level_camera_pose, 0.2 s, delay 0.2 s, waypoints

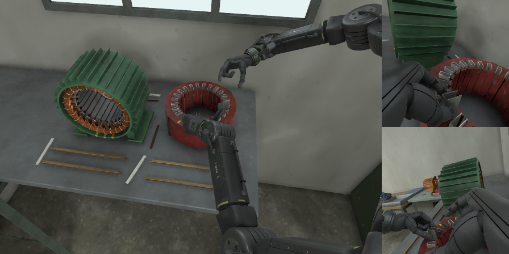R 132 520 673, -28 48 -83, -96 -22 19, 39, tips 13 4 105, 13 75 106, 5 37 63, -8 34 56, -18 33 50. L 23 614 586, 22 66 72, 96 -2 -28, 3, tips 12 -29 104, 13 -52 105, 6 -37 57, -9 -35 50, -18 -33 46. Base. Camera 742, 0 75 67, 100 0 0
R533630418472548417404478519039t500500500i500500500m500500500r500500500l500500500 L506653396522566572596498472003t500500500i500500500m500500500r500500500l500500500 B500500500

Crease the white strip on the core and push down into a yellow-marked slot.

Rl500500501 L506653396522565573596499472014t500507500i499492500m500500501r500500501l500500501
